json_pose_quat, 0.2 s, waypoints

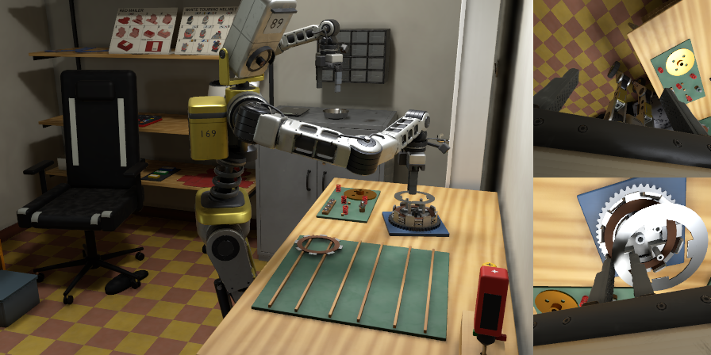R 532 -142 106, 0 0 -100, -21 -98 0, 22. L 379 332 351, 0 0 -100, 35 -94 0, 110. Base. Camera -76 -1640 640, 11 95 -30, 99 -12 -1
{"right": {"position": [0.532, -0.142, 0.106], "rotation": [0.000, 0.995, -0.104, -0.001], "gripper": 0.022}, "left": {"position": [0.379, 0.332, 0.351], "rotation": [0.001, -0.984, -0.178, 0.000], "gripper": 0.110}, "base": [0.000, 0.000, 0.000]}

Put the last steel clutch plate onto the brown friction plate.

{"right": {"position": [0.541, -0.131, 0.100], "rotation": [-0.003, 0.995, -0.103, 0.001], "gripper": 0.010}, "left": {"position": [0.378, 0.331, 0.351]}}
